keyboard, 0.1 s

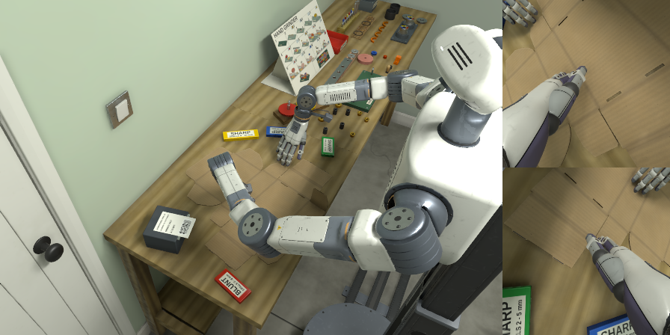R 216 1100 1149, 27 91 30, -61 41 -68, 27, tips 55 104 74, 27 143 96, 5 148 107, -18 144 97, -39 121 88. L -52 1106 843, -28 92 -29, -60 -40 -69, 30, tips 55 -104 74, 26 -141 100, 5 -157 98, -18 -145 98, -39 -121 88. Base. Camera 1136, 1 73 68, 100 -2 0

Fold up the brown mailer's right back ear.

R> f11 k5 j4 z3 middle 0 0 -1 L> x15 middle 0 1 1
